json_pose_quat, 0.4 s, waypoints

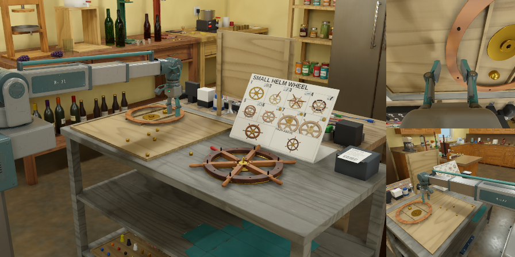R 841 12 60, 0 -1 -100, 1 100 -1, 44. Camera -558 -1486 703, 67 66 -33, 70 -72 0
{"arm": {"position": [0.841, 0.012, 0.060], "rotation": [0.001, 0.006, 1.000, -0.003], "gripper": 0.044}}

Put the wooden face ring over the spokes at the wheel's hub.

{"arm": {"position": [0.840, 0.016, 0.035], "rotation": [0.001, 0.003, 1.000, -0.001]}}
